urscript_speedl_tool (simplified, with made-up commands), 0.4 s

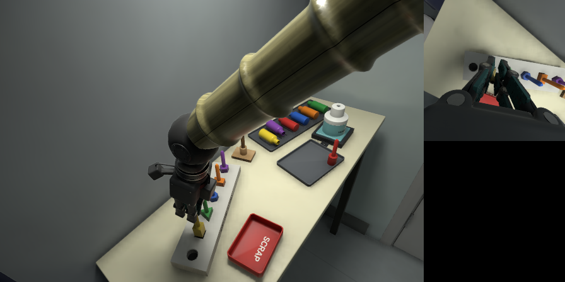R -115 478 347, -23 97 9, 41 1 91, 10. Camera 1397, -8 63 77, 99 13 0

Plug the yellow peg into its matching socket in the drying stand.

speedl(in_tool([-0.012, 0.001, 0.052, 0.00, 0.00, 0.01]), a=5)
rq_move(254)
